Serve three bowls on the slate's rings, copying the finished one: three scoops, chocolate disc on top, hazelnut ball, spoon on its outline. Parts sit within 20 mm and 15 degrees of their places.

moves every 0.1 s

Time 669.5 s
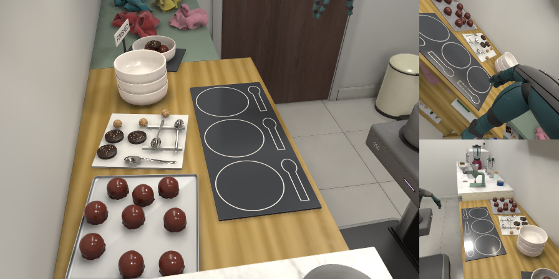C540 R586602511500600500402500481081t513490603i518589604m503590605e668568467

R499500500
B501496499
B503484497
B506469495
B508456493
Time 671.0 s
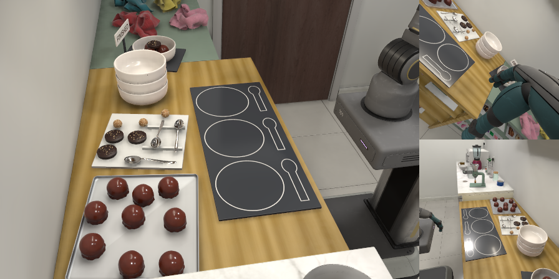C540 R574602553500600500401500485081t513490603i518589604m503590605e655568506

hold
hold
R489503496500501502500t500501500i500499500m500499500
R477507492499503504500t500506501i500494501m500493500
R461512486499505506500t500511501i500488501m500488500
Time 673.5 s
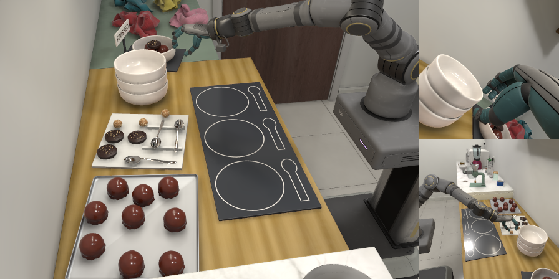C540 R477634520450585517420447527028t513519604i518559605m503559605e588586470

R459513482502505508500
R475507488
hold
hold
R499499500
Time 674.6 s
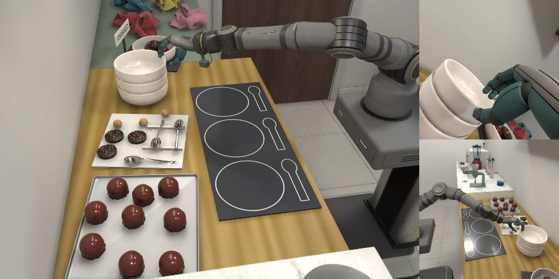C540 R465641516446581522425441530028t513519604i518559605m503559605e580601465

R493527502
R493523502
R495515502
R497508501
hold
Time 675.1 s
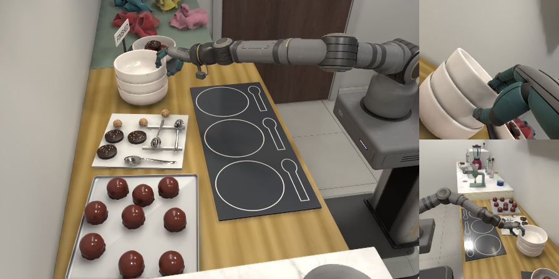C540 R463649516446581522425441530028t513519604i518559605m503559605e577609464

hold
Rt500504500i500496500m500496500
hold
Rt500504500i500496500m500496500
Rt500504500i500496500m500496500
Ri500496500m500496500
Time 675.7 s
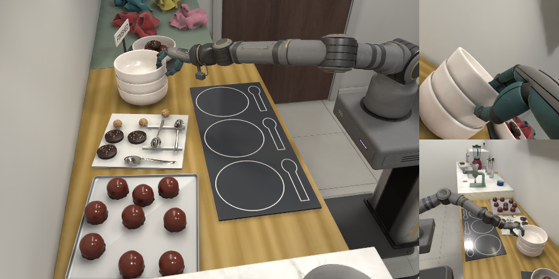C540 R463649516446581522425441530019t513523604i518555605m504555605e577610464

Rt500503500i500496500m500496500
Rt500498500i500496500m500495500
Ri500496500m500495500
Ri500495500m500495500
Ri500495500m500495500
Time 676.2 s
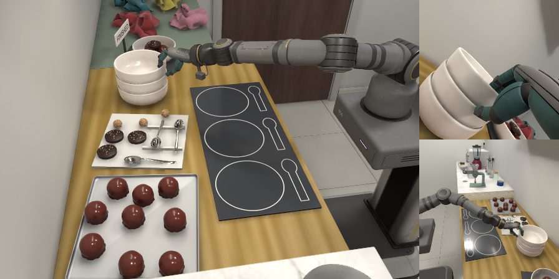C540 R463649516446581522425441530014t513523604i518549605m504549605e577610464

Ri500495500m500500499
Ri500495500m500501500
Rt500503500i500499499m500498499
Rt500509498i499496497m500496499
Rt501515496i499492496m500494498
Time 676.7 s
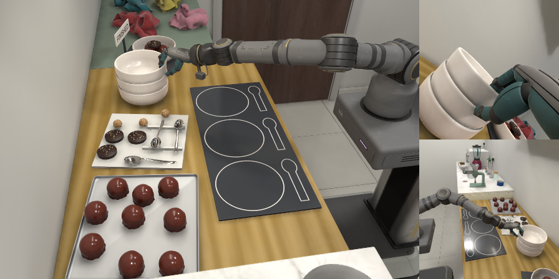C540 R463649516446581522425441530010t513523604i518544605m503547605e577610464

Rt501517495i499492497m500494498
hold
R500500501i500492496m501494497
Rm501494497
hold
